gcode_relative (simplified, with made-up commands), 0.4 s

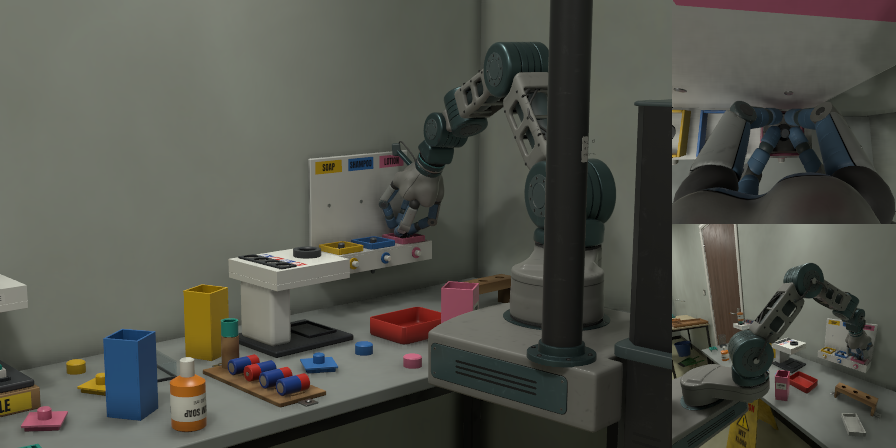R 691 -339 159, 57 -10 -81, -63 -69 -35, 19, tips 0 -16 156, 14 0 156, 0 22 157, -18 0 155. Base. Camera -803 1274 528, 71 -68 -16, -69 -72 -1

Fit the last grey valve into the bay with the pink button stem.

G91 G1 X-3.4 Y0.0 Z15.0 A0.0 B0.0 C0.0 S35.1
M100 (thumb) 0.0 -3.9 0.4
M100 (index) 5.1 0.0 0.6
M100 (middle) 0.0 3.6 0.7
M100 (ring) -6.3 0.0 2.1
M100 (base) 0.1 0.0 0.0
